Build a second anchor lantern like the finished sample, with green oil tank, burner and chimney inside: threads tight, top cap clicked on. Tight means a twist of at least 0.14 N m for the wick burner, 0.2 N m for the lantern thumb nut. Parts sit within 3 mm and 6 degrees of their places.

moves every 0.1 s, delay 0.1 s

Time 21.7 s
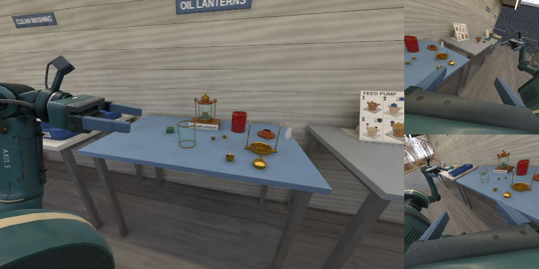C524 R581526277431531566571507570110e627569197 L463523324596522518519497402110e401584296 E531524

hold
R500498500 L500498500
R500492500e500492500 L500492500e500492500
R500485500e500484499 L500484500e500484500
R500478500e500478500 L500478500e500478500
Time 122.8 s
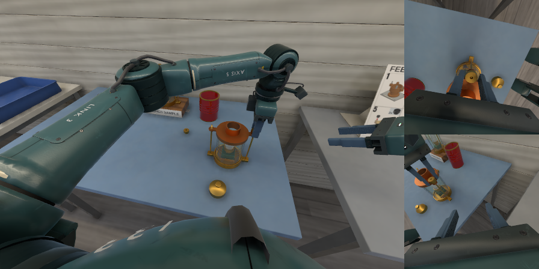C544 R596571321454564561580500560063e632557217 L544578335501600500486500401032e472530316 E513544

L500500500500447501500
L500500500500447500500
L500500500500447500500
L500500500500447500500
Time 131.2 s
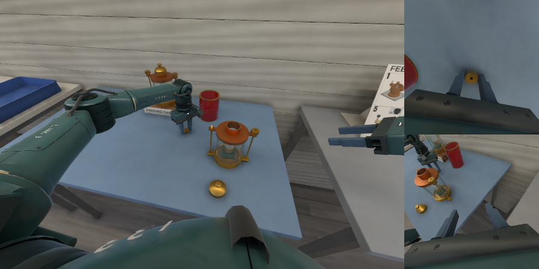C544 R596571321454564561580500560063e633557217 L481615376500600500425500434032e434549318 E513544

L500500500500500500486
hold
hold
hold
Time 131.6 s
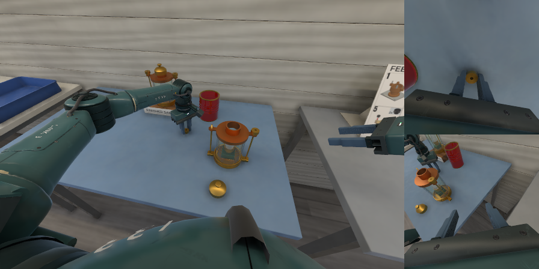C544 R596571321454564561580500560063e633557217 L481615376500600500425500434025e434549318 E513544

hold
L501500500500500500492
hold
L500500500
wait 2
L500496500
L500491499
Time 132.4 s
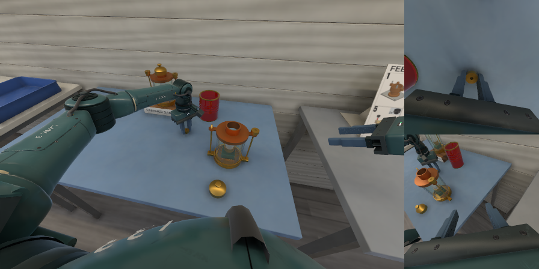C544 R596571321454564561580500560063e633557217 L481615376500600500424500434025e434549319 E513544

L502481496500498500500
L504474492500495500500
L508467485500491500500
L511463478500487500500
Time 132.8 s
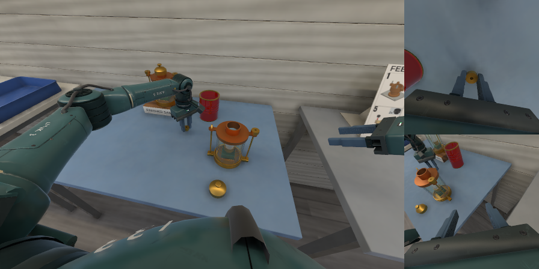C544 R596571321454564561580500560063e633557217 L482608374500600500427500432025e432545319 E513544

L513460473500485500500
L513459471499483500500
L515458471499482500500
L517459471500482501500
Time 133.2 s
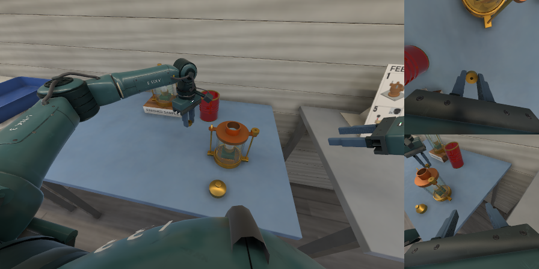C544 R596571321454564561580500560063e633557217 L487591363500600501443501418025e427538318 E513544

L521463471500483501500
L525468471499483500500
L528475472499484500500
L528482475500486500500
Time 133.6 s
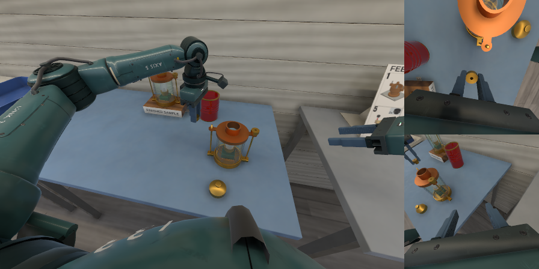C544 R596571321454564561580500560063e633557217 L496576351500600500465500406025e430532319 E513544

L522489481500490500500
L515494488500493500500
L507498495
hold
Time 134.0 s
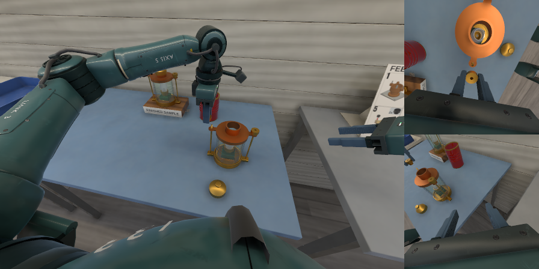C544 R596571321454564561580500560063e632557217 L506570343500600500481500402025e436529320 E513544

L500500500
hold
L501500500
L504501500
L507501501
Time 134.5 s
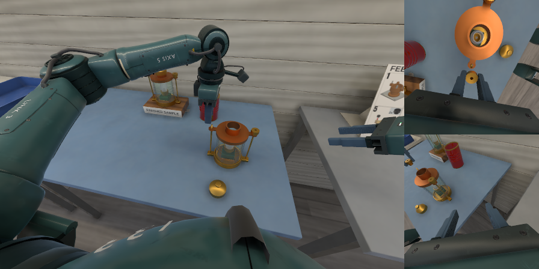C544 R596571321454564561580500560063e633557217 L507570342500600500482500402025e436529320 E513544

L507501501
L505502500
L502506500
L501510500
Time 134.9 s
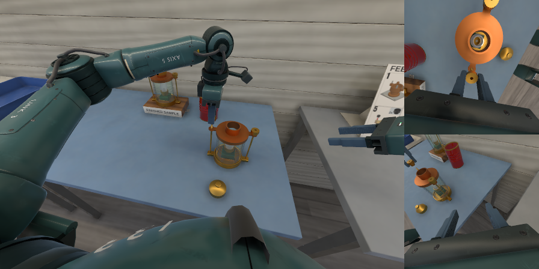C544 R596571321454564561580500560063e633557217 L509571343500600500482500402025e439529320 E513544

L500511500
L500511500
L500511500
L500510500500504500500
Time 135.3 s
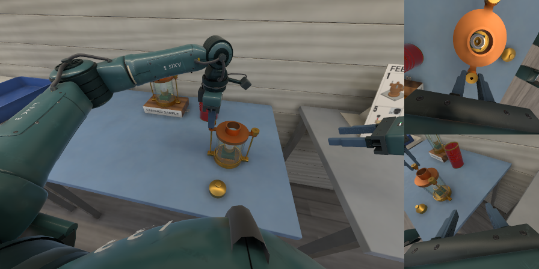C544 R596571321454564561580500560063e633557217 L509576343500600500481500402025e439531320 E513544

L500506500500522500500
L500503500500543500500
L500503500499554500500
L500503500499556500500
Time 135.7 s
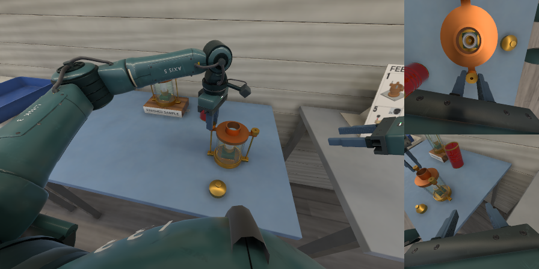C544 R596571321454564561580500560063e633557217 L509577343500600501444500417025e439532320 E513544

L500503499499556500500
L500503499499556500500
L500503499499556500500
L500503499499556500500
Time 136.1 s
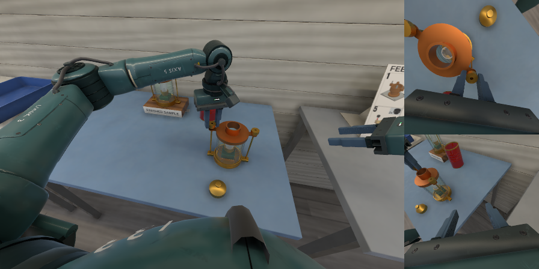C544 R596571321454564561580500560063e633557217 L509577343500600501401500483025e439533320 E513544

L500503499499557500500
L500503499499557500500
L500503499499556500500
L500503499499552500500
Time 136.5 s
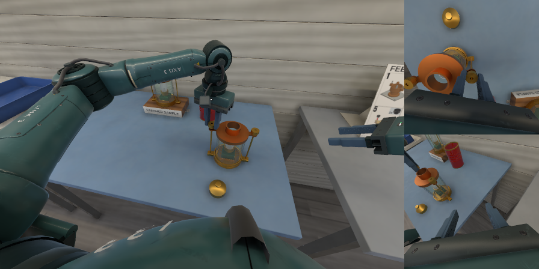C544 R596571321454564561580500560063e633557217 L509577343500600501420499560025e438533320 E513544

L500503499499534501500
hold
L499502499499503500500
hold
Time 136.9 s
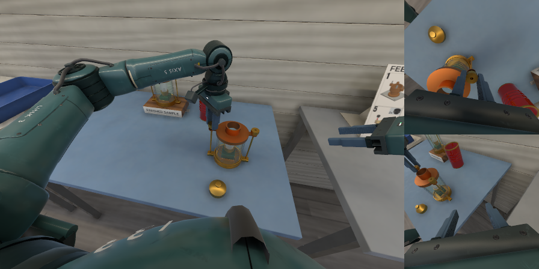C544 R596571321454564561580500560063e633557217 L509577343500600501450499586025e439533320 E513544

hold
L500503499499477501510e501497500
L500502499499454501507
L500502499500444500500
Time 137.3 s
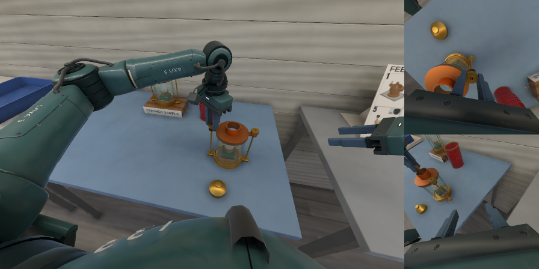C544 R596571321454564561580500560063e633558217 L509578343500600500433499574029e439533320 E513544

L500500500501444500500
L499500500500444500500
L500500500500444500500
L500500501500444500500
